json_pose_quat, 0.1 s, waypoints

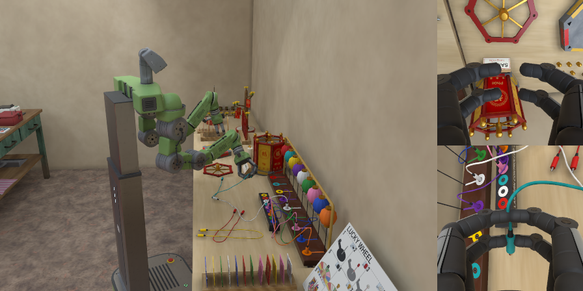R 514 -204 128, 8 -72 -69, -83 33 -45, 0, tips 19 -4 128, 18 5 129, -18 11 128, -18 -11 128. L 562 247 233, 29 3 -96, 33 94 13, 21, tips 19 18 131, 18 -18 131, -18 -19 131, -18 19 131. Base. Camera -488 -1856 1019, 41 84 -34, 90 -44 0
{"right": {"position": [0.514, -0.204, 0.128], "rotation": [0.152, 0.448, -0.803, 0.363], "gripper": 0.000, "thumb": [0.019, -0.004, 0.128], "index": [0.018, 0.005, 0.129], "middle": [-0.018, 0.011, 0.128], "ring": [-0.018, -0.011, 0.128]}, "left": {"position": [0.562, 0.247, 0.233], "rotation": [0.143, 0.174, 0.973, 0.043], "gripper": 0.021, "thumb": [0.019, 0.018, 0.131], "index": [0.018, -0.018, 0.131], "middle": [-0.018, -0.019, 0.131], "ring": [-0.018, 0.019, 0.131]}, "base": [0.000, 0.000, 0.000]}

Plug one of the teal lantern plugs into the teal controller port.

{"right": {"position": [0.517, -0.301, 0.133], "rotation": [0.297, 0.494, -0.662, 0.479], "thumb": [0.019, 0.015, 0.113], "index": [0.018, -0.026, 0.100], "middle": [-0.018, -0.020, 0.103], "ring": [-0.018, 0.020, 0.103]}, "left": {"rotation": [0.136, 0.173, 0.975, 0.040], "index": [0.018, -0.019, 0.131], "middle": [-0.018, -0.020, 0.131]}, "base": [0.000, 0.000, 0.001]}
